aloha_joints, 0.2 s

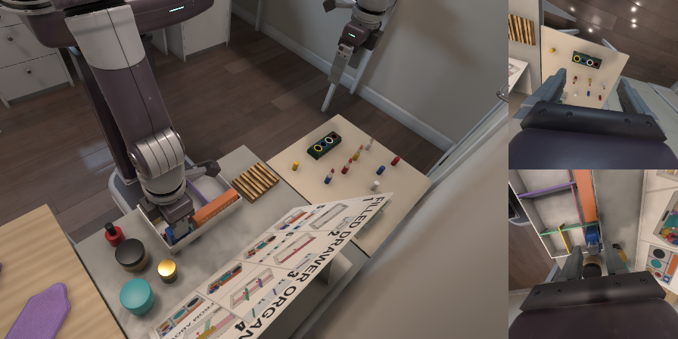R joints 1 57 21 77 1 25 89, 507 -191 95, 0 1 -100, 100 0 0, 41. L joints 19 40 11 89 0 40 -12, 485 340 247, 0 1 -100, -13 99 0, 94. Torso joints 819. Base. Camera 776 -300 645, -39 48 -79, 67 74 12
[0.340, 0.698, 0.186, 1.559, -0.006, 0.691, -0.206, 1.00, 0.009, 0.987, 0.371, 1.336, 0.014, 0.444, 1.545, 0.44, 0.819, 0.000, 0.000, 0.000]

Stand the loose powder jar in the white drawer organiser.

[0.339, 0.698, 0.186, 1.559, -0.006, 0.691, -0.205, 1.00, 0.071, 0.924, 0.379, 1.386, 0.014, 0.450, 1.579, 0.65, 0.819, 0.000, 0.000, 0.000]
